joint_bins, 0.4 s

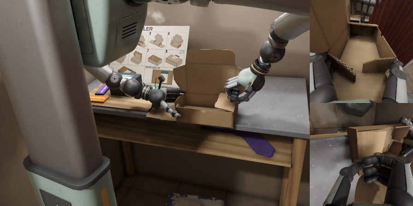R joints 65 63 -94 96 -49 12 19, 471 -266 75, 2 50 -87, -20 85 48, 0, tips 0 11 139, 23 11 109, 0 11 108, -23 11 108. L joints 46 33 -108 84 14 21 137, 436 -70 36, 16 -95 -27, -99 -17 0, 126, tips 0 82 142, 23 -79 143, 0 -79 144, -23 -78 145. Torso joints 839. Base. Camera -510 -555 594, 75 49 -45, 51 -86 -9

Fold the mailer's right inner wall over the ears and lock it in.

128 128 128 127 128 128 127 0 128 123 130 128 128 128 128 128 128 128 128 128 149 140 116 153 109 99 132 255 128 137 122 128 116 120 128 120 122 128 119 121 129 128 128 128
